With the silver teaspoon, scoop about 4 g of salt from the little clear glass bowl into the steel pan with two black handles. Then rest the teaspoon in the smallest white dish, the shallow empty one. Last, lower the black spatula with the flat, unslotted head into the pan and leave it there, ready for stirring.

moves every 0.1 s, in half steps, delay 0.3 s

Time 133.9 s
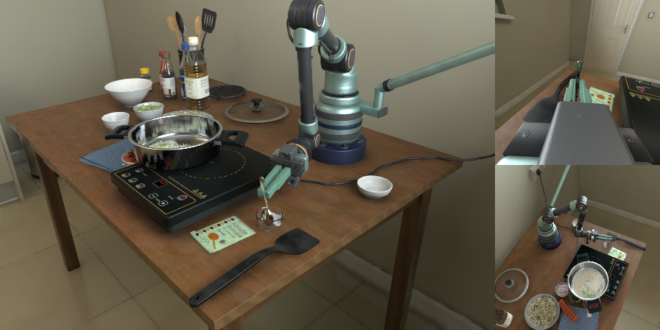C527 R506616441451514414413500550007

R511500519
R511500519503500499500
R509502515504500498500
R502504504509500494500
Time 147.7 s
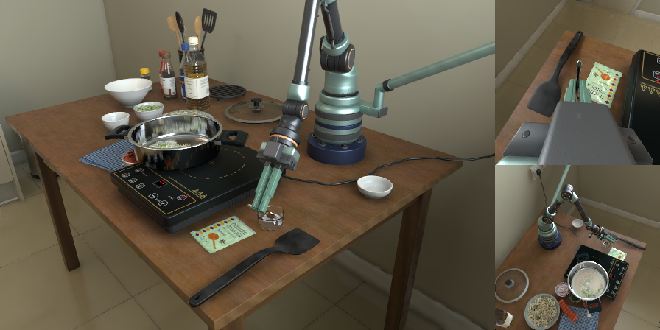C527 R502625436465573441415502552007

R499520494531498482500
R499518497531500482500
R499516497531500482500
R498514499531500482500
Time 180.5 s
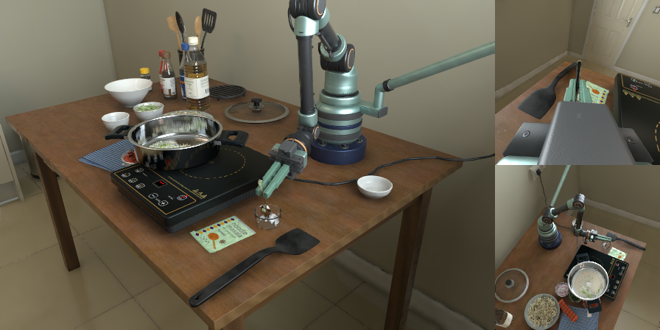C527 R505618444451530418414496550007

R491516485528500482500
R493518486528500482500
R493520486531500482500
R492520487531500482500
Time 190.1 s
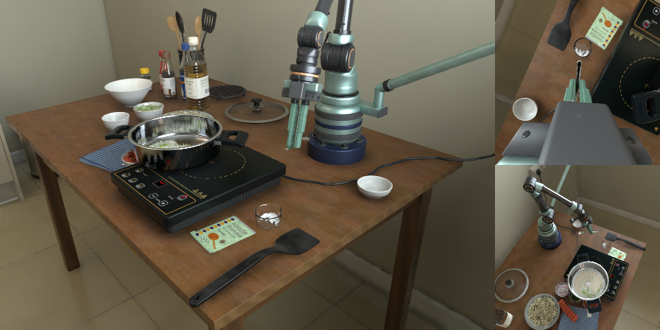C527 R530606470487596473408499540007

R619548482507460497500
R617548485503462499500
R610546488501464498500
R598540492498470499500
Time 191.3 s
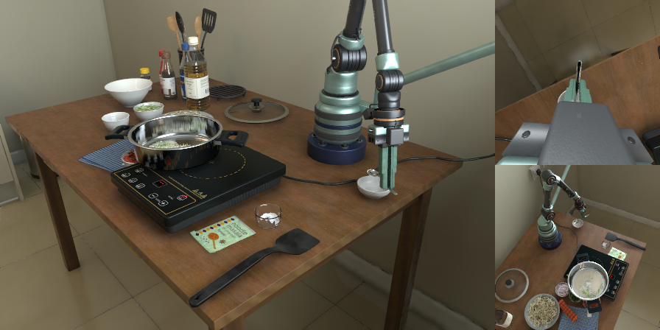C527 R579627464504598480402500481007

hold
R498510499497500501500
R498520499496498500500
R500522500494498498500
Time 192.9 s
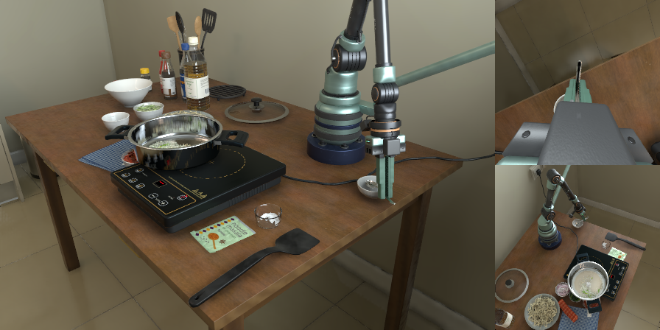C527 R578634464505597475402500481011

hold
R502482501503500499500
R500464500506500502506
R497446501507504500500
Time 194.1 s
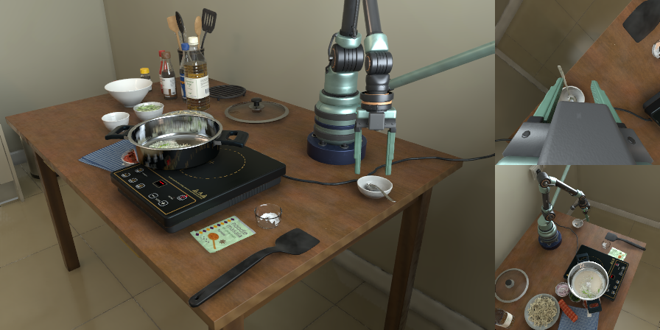C527 R563616461500599485407506536067

R381520478504594493500
R380520479506592494500
R383522479506588494500
R393526481506582494500
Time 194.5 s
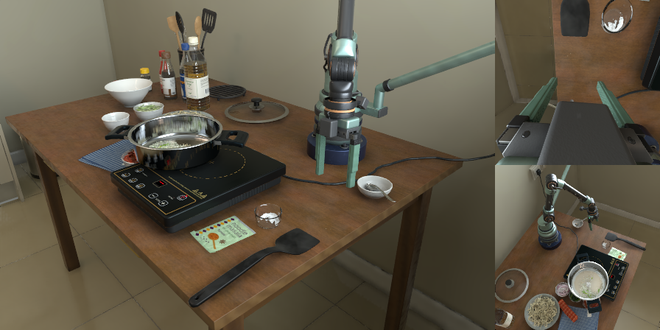C527 R540619456498600492454506588080

R410526485505570496500
R433522490504550498500
R458516492501530498500
R480510494500514500500
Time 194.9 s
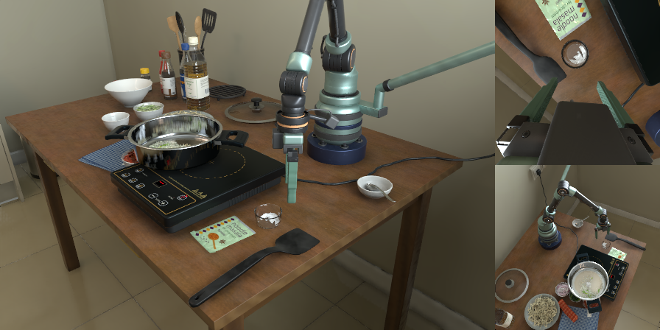C527 R516623451499600499516502599080

R494504498
hold
hold
hold
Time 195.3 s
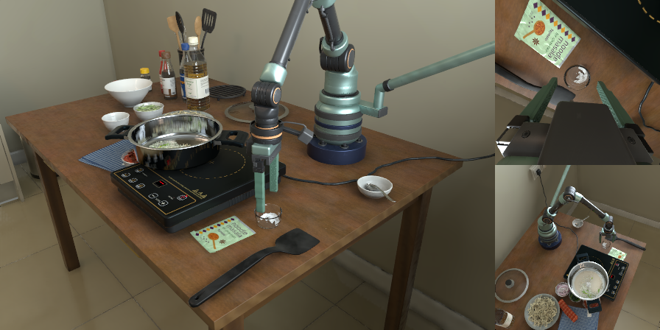C527 R508626450500600500536500593080

hold
hold
R502514501
R503528499
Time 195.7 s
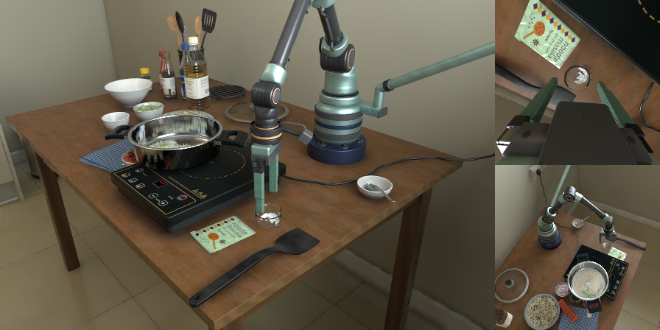C527 R508626450500600500536500593080

R503538499
R502542501
R502540501
R500530500
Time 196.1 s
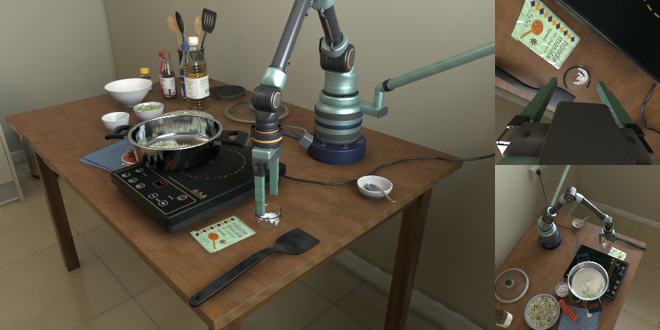C527 R509630450500600500535500594080

R500516500
hold
hold
hold
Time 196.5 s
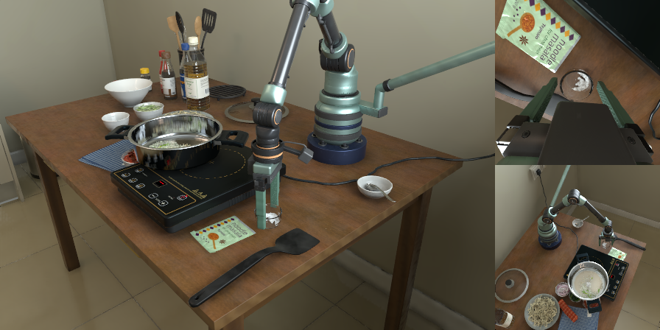C527 R509637450500600500535500594080

R500500500500500500475
hold
hold
hold
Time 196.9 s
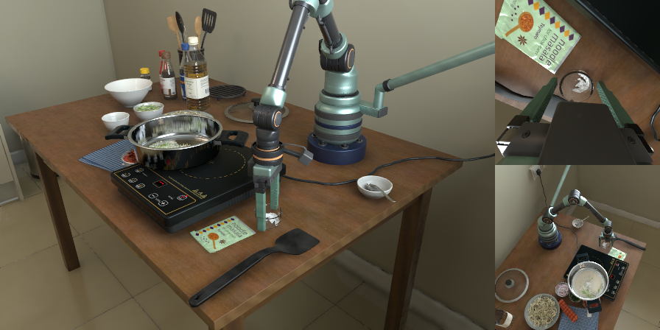C527 R509638450500600500535500594080

hold
hold
R500500500500500500491
hold
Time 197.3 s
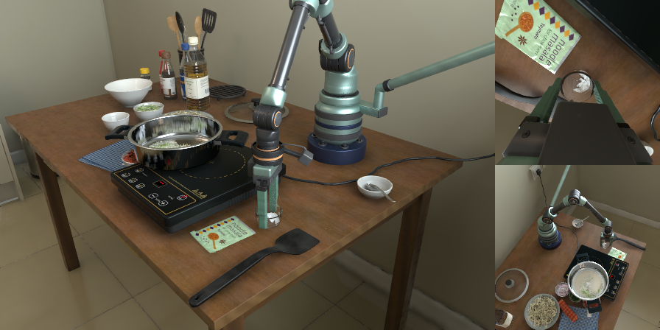C527 R509638450500600500535500594061

hold
R501484503
R506470513
R517472540500502500500
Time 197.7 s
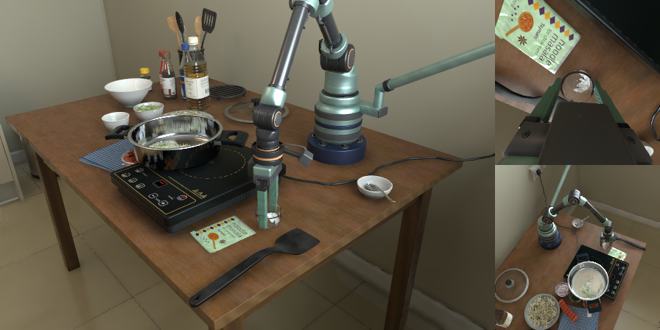C527 R509638450500600500535500594061

R527484561
R525502554501502498500
R515516536501502498500
R506522516
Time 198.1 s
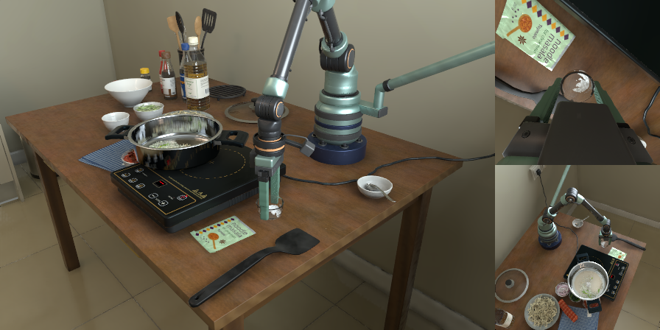C527 R511633456500600500536501593061

R501522506
R502514501
R500506500500500500500
hold
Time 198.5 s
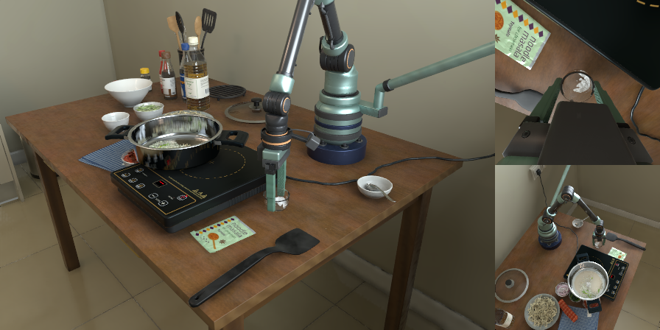C527 R514636463500600500537500593061

hold
hold
hold
R500498500500500500516
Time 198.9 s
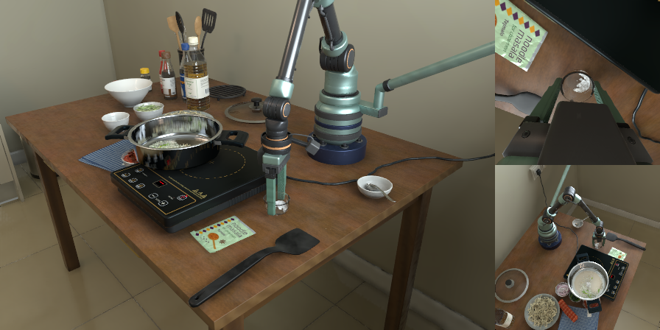C527 R514638463500600500537500593061

hold
R500500500
hold
hold
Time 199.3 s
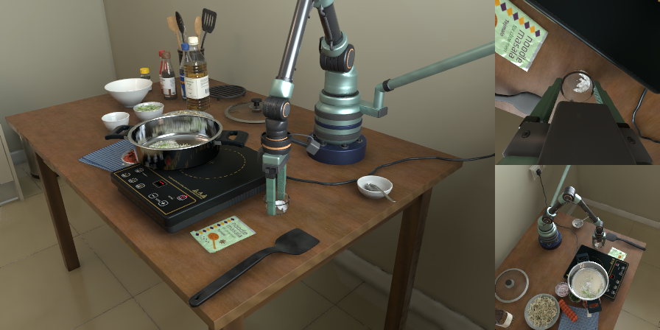C527 R514637463500600500537500593077

hold
hold
R500484500
R499468497
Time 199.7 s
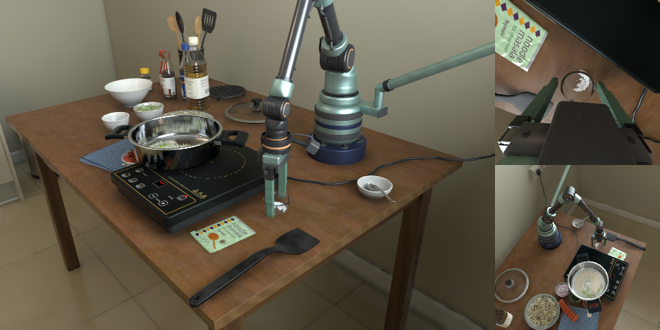C527 R514637463500600500537500593077

R497458486500492500500
R491456470499480502494
R481468440496460502500
R474482412496444502480
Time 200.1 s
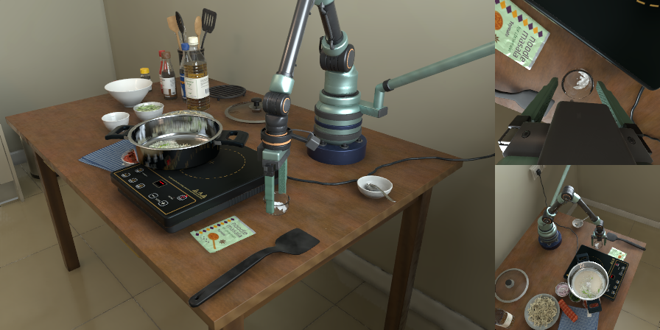C527 R514633462500600500536500593077

R469494397498434503500
R468498391495430504486
R467502388494430506500
R467504393493434507493
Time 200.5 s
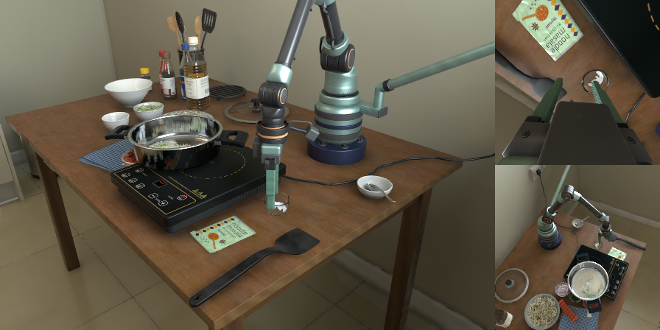C527 R510627447499600498504502600057

R471504405495442508500
R476504420496452507500
R482504443497466505500
R488502464498480503500
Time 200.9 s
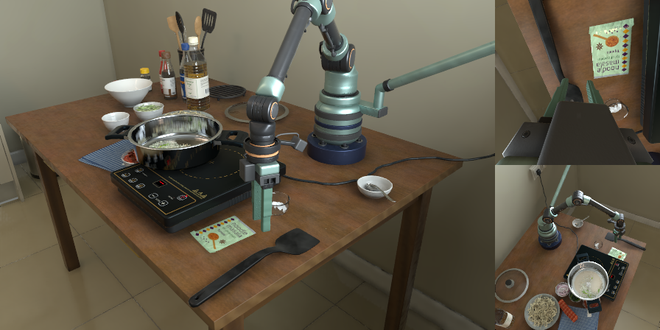C527 R503627423497600494454504588036

R495500482499490502500
hold
hold
hold
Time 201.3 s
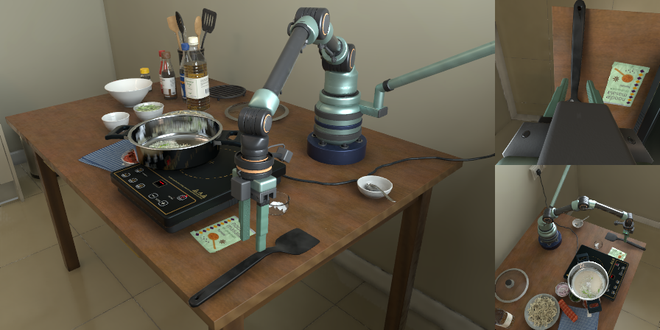C527 R500627412496600492435504576036

hold
hold
hold
R498514499
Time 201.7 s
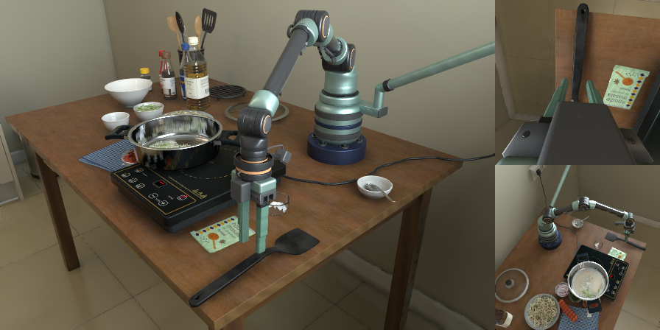C527 R500627412496600491434504575036

R498530499
R499540497
R498544496
R498536496
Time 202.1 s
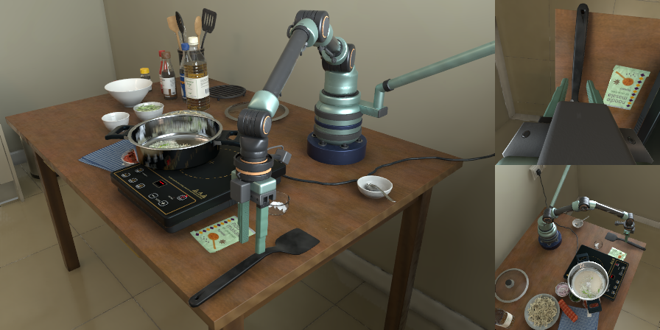C527 R499630412496600491434504575036

R498524499
R500512500
hold
hold
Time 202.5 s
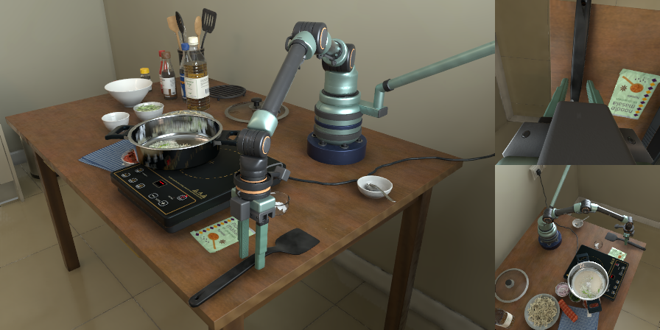C527 R499638411496600491434504575036

hold
R500500500500500500464
hold
hold
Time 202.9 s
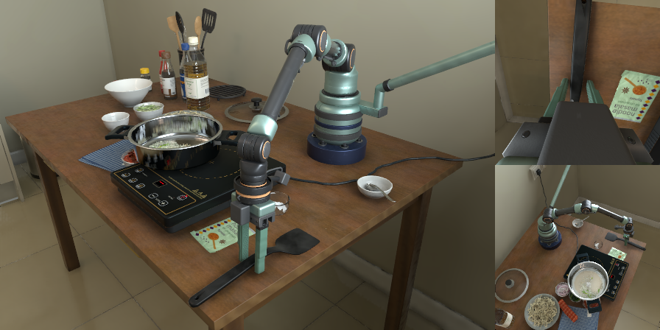C527 R499639411496600491434504575036

hold
hold
hold
hold
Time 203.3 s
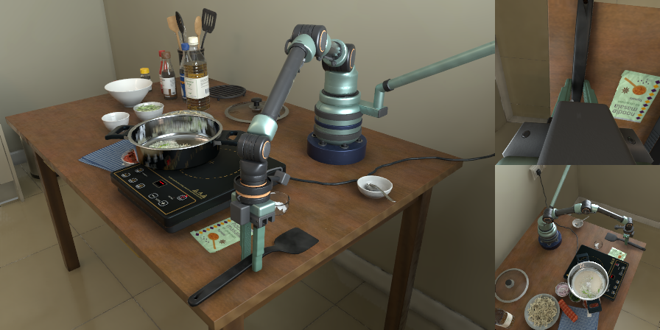C527 R499639411496600491434504575022

hold
R500484500
R498466503
R487450516499502502500
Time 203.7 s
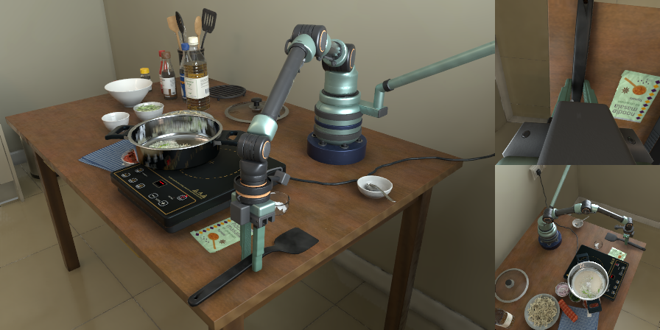C527 R499639411496600491434504575021

R475440531499504502500
R460436550499506502500
R448440566499508502500
R441448576499510502500
